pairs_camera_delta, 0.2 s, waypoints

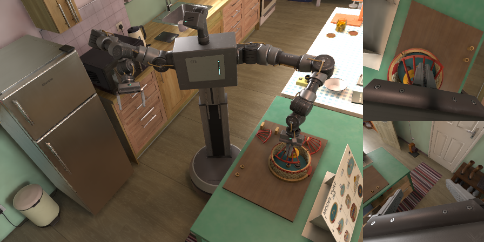R -253 -76 1422, 18 98 -10, -96 15 -24, 110. L 571 173 1477, 1 87 49, -87 -23 43, 4. Base. Camera 1437, -15 -70 -70

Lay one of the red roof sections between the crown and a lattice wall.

R: position x=+0 y=+0 z=+0 rotation rx=-0.1 ry=+0.0 rz=+0.1 | L: position x=-1 y=+27 z=+5 rotation rx=+0.6 ry=+2.9 rz=+2.8 grip=-4 | base forward=+0 left=+0 turn_left=+0.0
